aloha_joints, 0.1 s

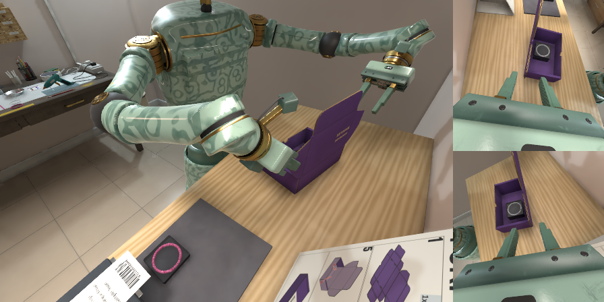R joints 92 40 -67 68 145 -96 -33, 629 -175 173, 2 71 -70, 100 -3 0, 44. L joints 89 35 -58 64 143 -104 -32, 634 171 172, -1 -71 -70, -100 2 -1, 45. Torso joints 227. Base. Camera 830 -463 475, -64 44 -63, 61 79 -7
[1.552, 0.615, -1.018, 1.117, 2.489, -1.814, -0.560, 0.41, 1.611, 0.692, -1.170, 1.191, 2.532, -1.669, -0.578, 0.40, 0.227, 0.000, 0.000, 0.000]

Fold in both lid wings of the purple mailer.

[1.559, 0.603, -1.032, 1.114, 2.470, -1.816, -0.549, 0.41, 1.621, 0.673, -1.185, 1.179, 2.518, -1.677, -0.566, 0.40, 0.227, 0.000, 0.000, 0.000]
